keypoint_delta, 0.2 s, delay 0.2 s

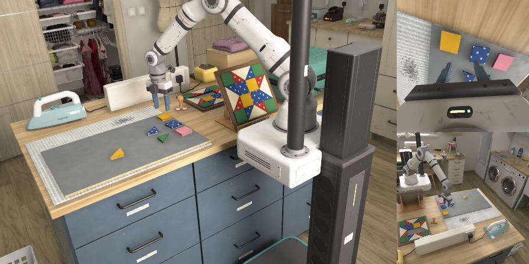R -206 593 1462, 0 100 1, 83 0 -56, 52. Base. Camera 683, -3 45 89, 100 8 0

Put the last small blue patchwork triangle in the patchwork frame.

R466529420492499485507499513 B500500500
